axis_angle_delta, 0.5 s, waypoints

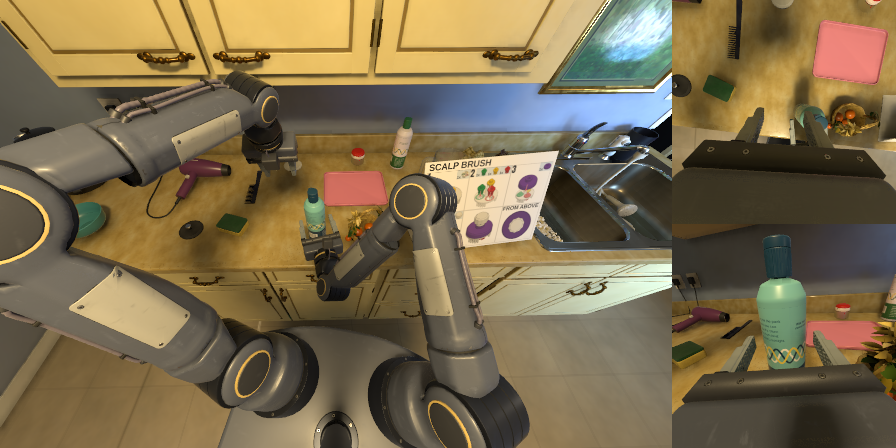R 462 149 1023, 91 41 -2, 41 -91 1, 83. L 476 235 1204, 33 8 -94, 24 -97 0, 56. Base. Head 10 53. Camera 46 14 1586, 59 10 -80, 17 -99 0

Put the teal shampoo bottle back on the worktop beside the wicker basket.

right position: -6.9 -3.1 3.3; rotation: 0.75 -0.65 -0.10 0.4
left position: 0.0 0.0 0.0
base: 0.0 0.0 0.0
head: 0.1 0.0
